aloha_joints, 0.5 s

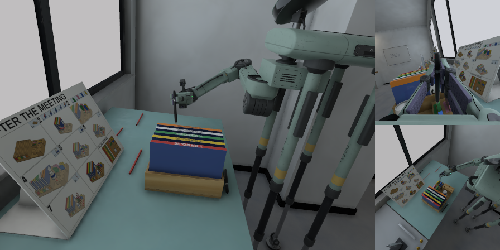R joints 92 105 -109 132 37 54 -121, 574 59 989, 19 96 23, 97 -15 -21, 9. Torso joints 581. Base. Camera 491 919 1269, 2 -91 -41, -99 -7 10
[1.604, 1.827, -1.901, 2.312, 0.651, 0.939, -2.104, 0.08, 0.581, 0.000, 0.000, 0.000]

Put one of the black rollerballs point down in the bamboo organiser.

[1.661, 1.921, -1.876, 2.369, 0.368, 1.038, -2.121, 0.06, 0.580, 0.000, 0.000, 0.000]
